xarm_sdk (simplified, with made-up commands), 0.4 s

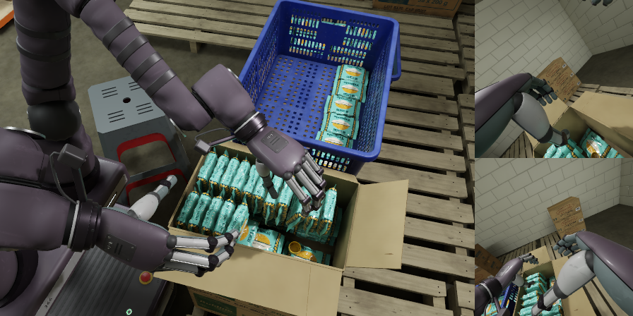R 514 18 1048, 35 77 -53, 90 -43 -4, 114, tips 15 -24 137, 21 109 141, 4 109 141, -13 110 136, -28 111 118. L 636 148 917, 39 -15 -91, -82 38 -41, 67, tips 15 -1 139, 21 -83 141, 4 -83 141, -12 -83 136, -27 -86 121. Camera 654 -202 1538, -19 54 -82, 94 33 0
right.set_servo_cartesian([514.2, 17.7, 1048.3, -175.8, -57.9, 61.0])
right.set_gripper_position(850)
right.move_thumb(15.1, -24.4, 137.4)
right.move_index(21.1, 109.2, 140.6)
right.move_middle(3.9, 109.5, 140.5)
right.move_ring(-12.6, 110.0, 135.9)
right.move_little(-28.1, 111.1, 118.2)
left.set_servo_cartesian([635.8, 147.6, 917.4, -155.5, 1.7, -114.2])
left.set_gripper_position(497)
left.move_thumb(15.2, -1.1, 139.3)
left.move_index(20.8, -82.9, 140.6)
left.move_middle(3.9, -82.8, 140.5)
left.move_ring(-12.3, -83.1, 136.0)
left.move_little(-27.3, -85.6, 120.8)

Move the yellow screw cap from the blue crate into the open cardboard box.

finish()
